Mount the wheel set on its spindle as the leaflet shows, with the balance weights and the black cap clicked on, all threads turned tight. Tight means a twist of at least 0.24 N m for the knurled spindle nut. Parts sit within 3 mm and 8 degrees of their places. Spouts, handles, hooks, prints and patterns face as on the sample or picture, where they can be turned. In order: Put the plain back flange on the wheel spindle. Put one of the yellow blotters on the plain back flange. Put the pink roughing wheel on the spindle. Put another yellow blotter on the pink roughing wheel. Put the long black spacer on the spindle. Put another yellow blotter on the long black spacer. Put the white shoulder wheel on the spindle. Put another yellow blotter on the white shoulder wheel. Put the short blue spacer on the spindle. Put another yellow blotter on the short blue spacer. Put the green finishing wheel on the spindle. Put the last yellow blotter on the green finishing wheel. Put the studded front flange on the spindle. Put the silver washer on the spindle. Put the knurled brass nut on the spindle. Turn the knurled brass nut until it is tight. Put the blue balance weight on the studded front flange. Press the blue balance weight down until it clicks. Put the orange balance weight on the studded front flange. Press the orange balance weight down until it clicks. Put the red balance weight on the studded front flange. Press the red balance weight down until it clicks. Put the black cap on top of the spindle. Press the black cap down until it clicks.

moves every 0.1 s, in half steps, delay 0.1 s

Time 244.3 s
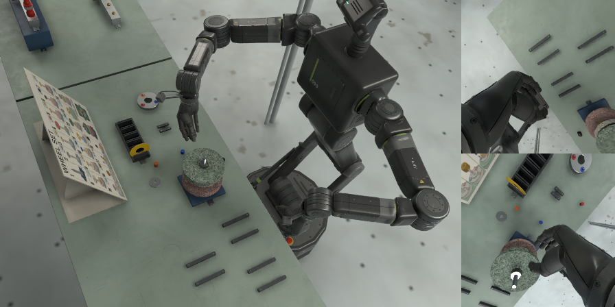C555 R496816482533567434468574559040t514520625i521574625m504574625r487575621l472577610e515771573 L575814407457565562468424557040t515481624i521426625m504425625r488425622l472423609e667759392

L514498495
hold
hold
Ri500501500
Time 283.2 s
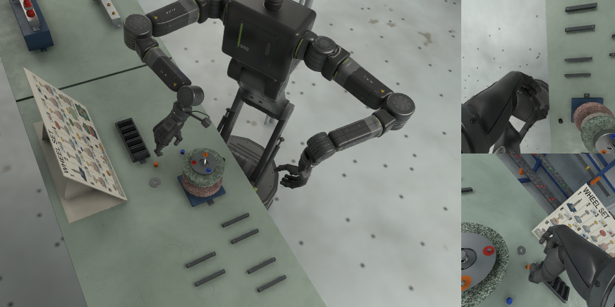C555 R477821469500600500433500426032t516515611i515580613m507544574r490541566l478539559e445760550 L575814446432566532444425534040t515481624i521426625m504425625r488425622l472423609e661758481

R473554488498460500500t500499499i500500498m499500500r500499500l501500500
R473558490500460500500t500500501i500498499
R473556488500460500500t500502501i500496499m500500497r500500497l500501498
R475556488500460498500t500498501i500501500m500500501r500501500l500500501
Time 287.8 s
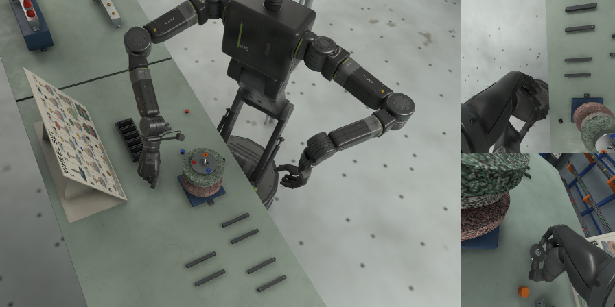C555 R466854461500600500494500400024t516520607i517572608m506545563r490542556l478541552e444773554 L575814446432565532444425534040t515481624i521426625m504425625r488425622l472423609e662759481

R540392501500528500500e494452496
R546392502500532500500e501452488
R552392500500536500500e510452477
R556396501500538500500e516452471
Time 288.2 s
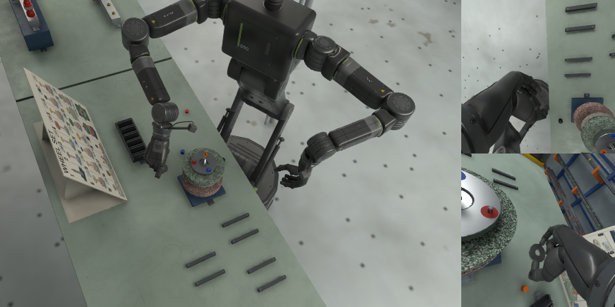C555 R475833461500600499474499404024t516520607i517572608m506545563r490542556l478541551e443764552 L576814446432566532444425534040t515481624i521426625m504425625r488425622l472423609e662758481

R556406503500540500500e527454460
R556420503500542500500
R554440502500542500500
R556454503502540500500
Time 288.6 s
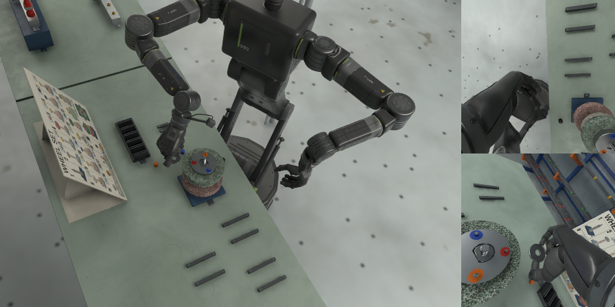C555 R486817461500600499448499415024t516520607i517572608m506545563r490542556l478541551e449756544 L576814446432565532444425534040t515481624i521426625m504425625r488425622l472423609e661758481

R560462501500540500500
R566470501500538500500
R572484502500528500500
R574496502500514500500e558498455
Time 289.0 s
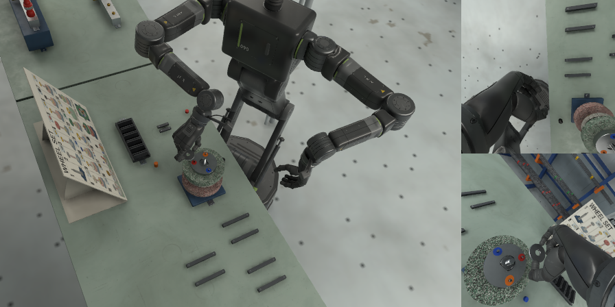C555 R499812461500600499428499430024t516520607i517572608m506545563r490542556l478541551e460754534 L576814446432566532444425534040t515481624i521426625m504425625r488425622l472423609e661758481

R564506501500506500500e547500466 Le502500500
R548508502
R524510504
hold
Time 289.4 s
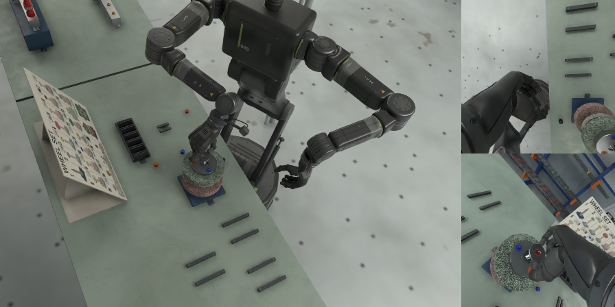C555 R509814460500600499427499432024t516520607i517572608m506545563r490542556l478541551e467755529 L576814446432565532444425534040t515481624i521426625m504425625r488425622l472423609e661759481

hold
hold
hold
hold
R500500502498498498500
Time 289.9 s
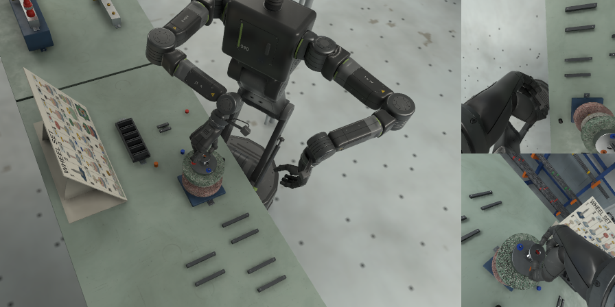C555 R509814461500600499427499432024t516520607i517572608m506545563r490542556l478541551e467755529 L575814446432565532444425534040t515481624i521426625m504425625r488425622l472423609e661758481

R500500504496498498500
R498502504494500498500
hold
R498502502496500498500
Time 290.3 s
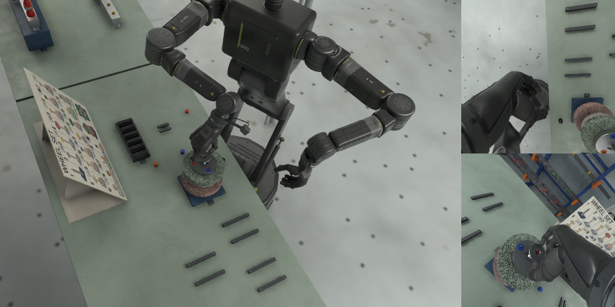C555 R509814460501600496427498432024t516520607i517572608m506545563r490542556l478541551e466756530 L576814446432566532444425534040t515481624i521426625m504425625r488425622l472423609e661758481

R500504502
R500508504
R500512504
R500518504
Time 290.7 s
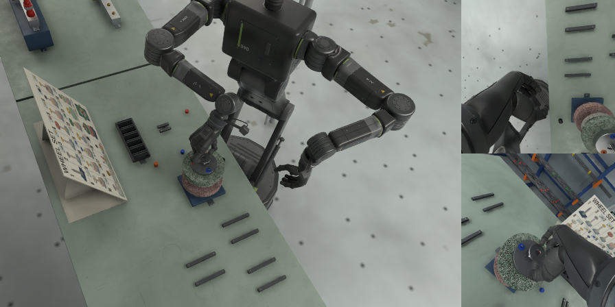C555 R509816460502600496427498432024t516520607i517572608m506545563r490542556l478541551e465757530 L576814446432565532444425534040t515481624i521426625m504425625r488425622l472423609e661758481

R500524502
R500530502
R500526504
R498518504
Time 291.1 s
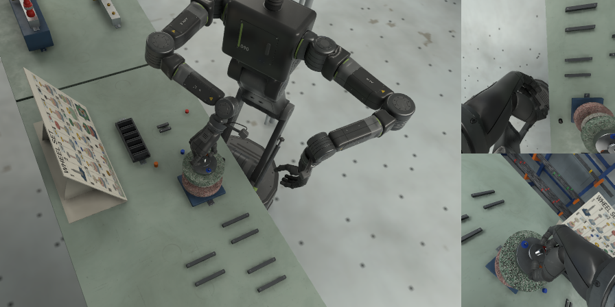C555 R509822460502600496427498431024t516520607i517572608m506545563r490542556l478541551e466760530 L576814446432565532444425534040t515481624i521426625m504425625r488425622l472423609e661758481

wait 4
Rt501505499i501495499r500501500
Rt500502500i500498500
Rt500499500i500501500r500499500
Rt500498500i500502500r500499500
